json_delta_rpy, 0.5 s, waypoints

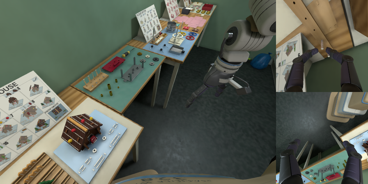R 295 -329 312, 0 0 -100, -11 99 0, 123, tips 0 -70 146, 0 70 147. L 333 679 81, 25 6 -97, -24 97 -1, 20, tips 0 19 146, 0 -18 146. Base. Camera 90 -19 672, 63 -17 -76, -26 -97 0

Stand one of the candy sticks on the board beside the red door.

{"right": {"position": {"x": 0.1, "y": 0.2, "z": 0.0}, "grip": 0.97, "thumb": {"thumb_x": 0.0, "thumb_y": 0.4, "thumb_z": 0.0}}, "left": {"position": {"x": 4.3, "y": 0.1, "z": -36.3}, "rotation": {"roll": 0.0, "pitch": 0.6, "yaw": 0.0}, "thumb": {"thumb_x": 0.0, "thumb_y": 0.3, "thumb_z": 0.2}, "index": {"index_x": 0.0, "index_y": -0.3, "index_z": 0.1}}, "base": {"forward": 0.2, "left": 0.1, "turn_left": 0.0}}
